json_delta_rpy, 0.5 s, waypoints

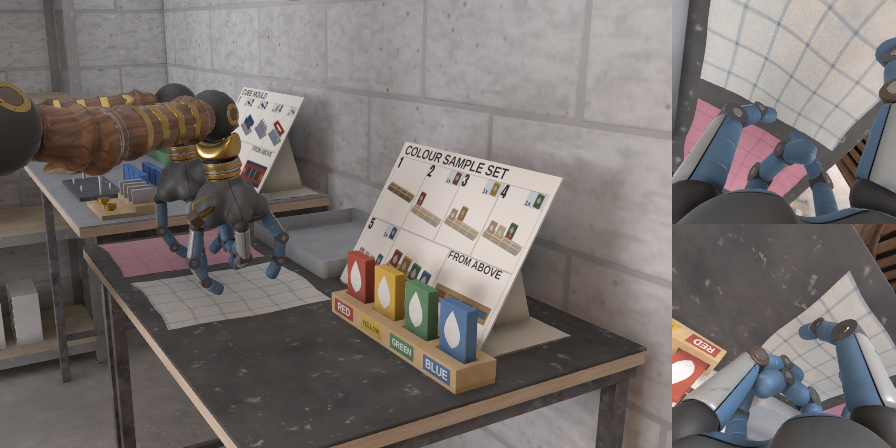R 573 -223 70, 13 2 -99, -15 99 0, 0, tips 0 22 145, 42 0 179, 0 -23 105, -54 0 179. L 530 2 64, 11 2 -99, -8 -100 -3, 94, tips 0 139 161, 27 0 179, 0 26 113, -27 0 179. Base. Camera 374 -1431 487, 28 92 -26, 96 -30 -1

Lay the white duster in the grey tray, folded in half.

{"right": {"position": {"x": -15.5, "y": 25.0, "z": -31.5}, "rotation": {"roll": -0.2, "pitch": 1.2, "yaw": 1.6}, "thumb": {"thumb_x": 0.0, "thumb_y": 8.3, "thumb_z": -13.0}, "index": {"index_x": -0.5, "index_y": 0.3, "index_z": 0.1}, "middle": {"middle_x": 0.0, "middle_y": -1.7, "middle_z": 4.0}, "ring": {"ring_x": -0.1, "ring_y": 0.4, "ring_z": 0.4}}, "left": {"position": {"x": -5.7, "y": -12.5, "z": -27.9}, "thumb": {"thumb_x": 0.0, "thumb_y": -0.6, "thumb_z": 0.6}, "index": {"index_x": 0.3, "index_y": 0.0, "index_z": 0.3}, "middle": {"middle_x": 0.0, "middle_y": 0.1, "middle_z": 0.8}, "ring": {"ring_x": -0.4, "ring_y": 0.0, "ring_z": -0.1}}, "base": {"forward": 0.1, "left": 0.0, "turn_left": 0.0}}
